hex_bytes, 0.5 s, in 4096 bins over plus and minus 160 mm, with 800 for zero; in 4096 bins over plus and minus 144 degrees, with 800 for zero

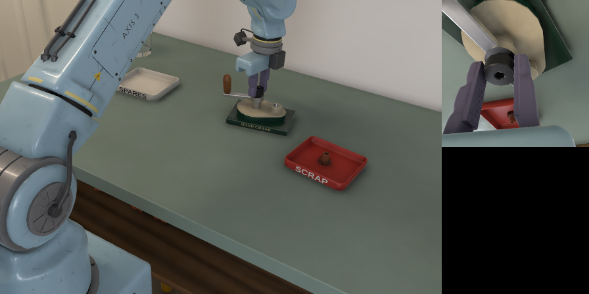R 119 448 930, 0 100 0, 67 0 74, 28. Base. Camera 527, 3 55 83, 100 -6 0

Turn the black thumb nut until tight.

76679F803802801B80A79800800800
